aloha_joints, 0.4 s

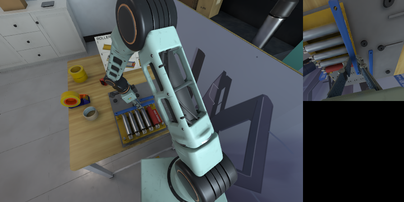R joints -28 41 10 107 -37 44 -44, 447 188 90, 11 -31 -94, 94 34 0, 19. Torso joints 327. Camera -6 131 735, 59 -3 -80, -6 -100 0
[-0.482, 0.717, 0.172, 1.874, -0.650, 0.772, -0.775, 0.14, 0.327]

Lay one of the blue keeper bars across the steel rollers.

[-0.489, 0.741, 0.164, 1.870, -0.662, 0.754, -0.762, 0.08, 0.327]
